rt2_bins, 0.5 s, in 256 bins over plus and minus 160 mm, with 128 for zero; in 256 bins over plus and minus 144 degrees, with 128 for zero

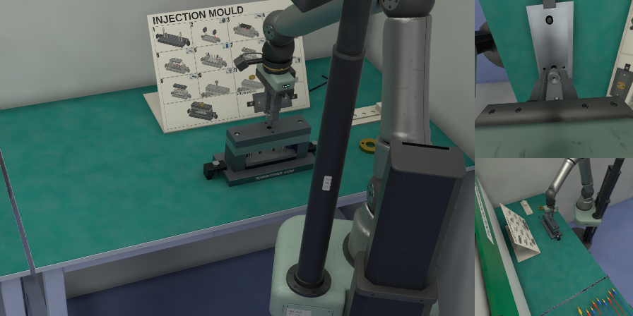R 366 267 158, 0 0 -100, 87 49 0, 22. Base. Camera -1151 245 1173, 79 5 -61, 11 -99 7

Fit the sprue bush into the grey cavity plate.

0 128 129 119 128 128 128 255 128 128 128
